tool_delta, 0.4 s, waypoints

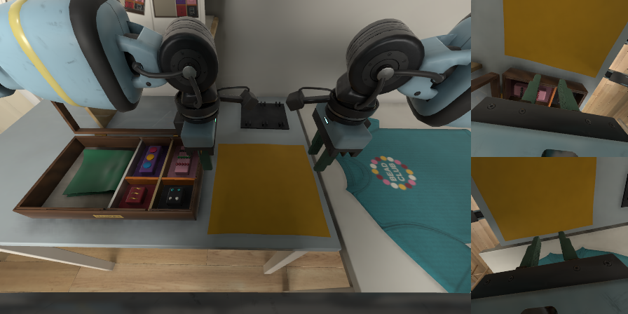R 182 303 238, -1 100 0, 0 0 100, 36. L -60 301 239, -1 100 0, 0 0 -100, 36. Base. Head 0 52. Camera 390, 0 78 62, 100 0 0

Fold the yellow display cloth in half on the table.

R495487546500500500500 L526506544500500501500 B500500500 E500496
